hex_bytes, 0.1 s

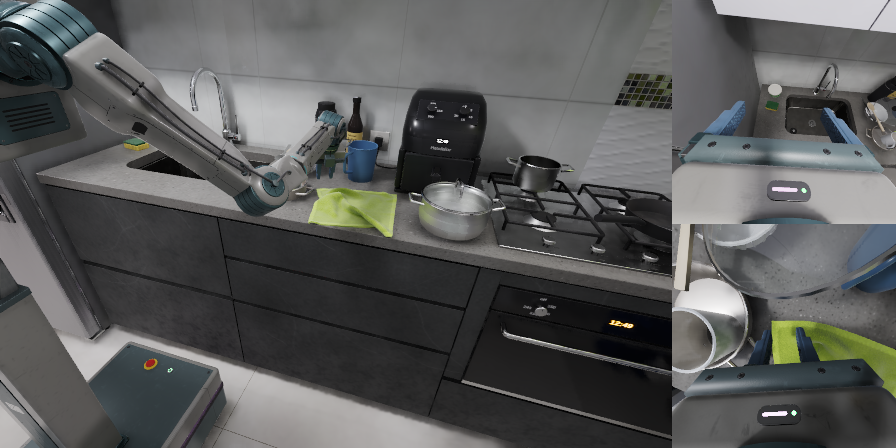R -25 439 1045, -9 93 36, 97 0 25, 34. L -959 -155 1102, 22 58 79, 96 0 -27, 110. Camera 1411, 2 52 85, 100 -3 0

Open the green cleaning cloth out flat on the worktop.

800800800800800800B15800800800800800800000
